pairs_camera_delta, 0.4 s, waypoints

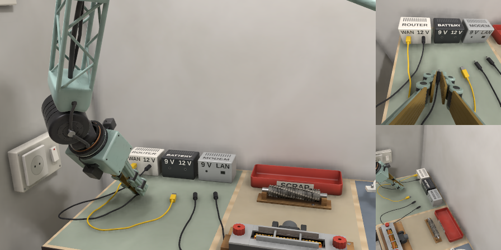R -137 168 1105, 35 54 76, 87 12 -48, 11. Camera 525, -4 -96 -29

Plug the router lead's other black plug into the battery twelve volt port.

position x=+45 y=-42 z=+12 rotation rx=-0.6 ry=-5.2 rz=-1.4 grip=-11
